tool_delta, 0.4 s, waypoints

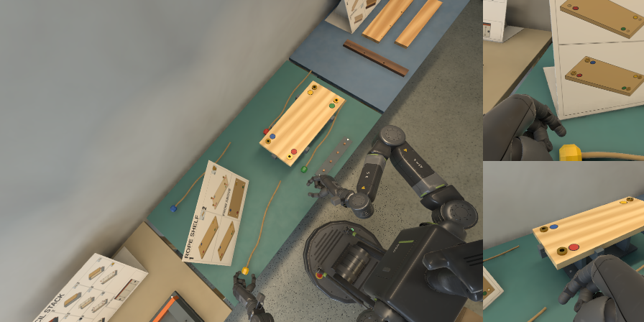R 143 1077 227, -66 75 -6, -8 0 100, 14, tips 15 26 124, 15 67 125, 6 43 74, -10 40 66, -21 39 60. L -145 1248 -118, 12 77 63, 98 0 -19, 30, tips 15 -16 124, 15 -77 125, 6 -44 74, -10 -40 65, -22 -39 59. Base. Camera 2162, -12 94 32, 99 13 0

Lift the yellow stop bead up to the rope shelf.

R502498502500500500499t500500500i500500500m500500500r500500500l501500500 L497499500500500500501t500500500i500500500m500500500r500500499l501500499 B500500500
